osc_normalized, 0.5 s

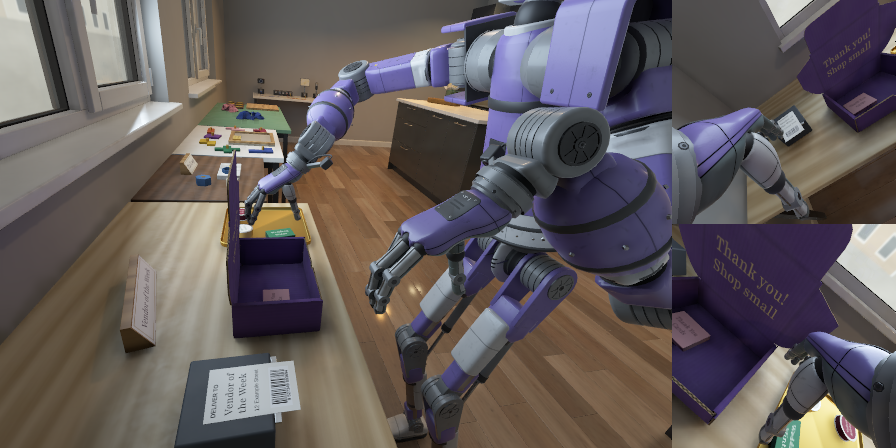R 493 -168 107, 0 0 -100, 98 18 0, 96, tips 15 -13 123, 21 106 124, 4 106 125, -13 107 122. L 338 290 221, 0 0 -100, -100 0 0, 96, tips 15 12 123, 21 -106 124, 4 -106 125, -13 -107 122. Camera 535 592 461, -23 -87 -43, -97 21 10

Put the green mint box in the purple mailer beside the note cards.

[-0.145, -0.437, -0.207, -0.012, -0.002, 0.127, -1.00, 0.000, 0.000, 0.000, 0.000, 0.000, 0.000, 0.000, 0.000, 0.000, 0.000, 0.000, 0.000, 0.000, 0.000, 0.000, 0.000, 0.000, 0.000, -1.00, 0.000, 0.000, 0.000, 0.000, 0.000, 0.000, 0.000, 0.000, 0.000, 0.000, 0.000, 0.000]
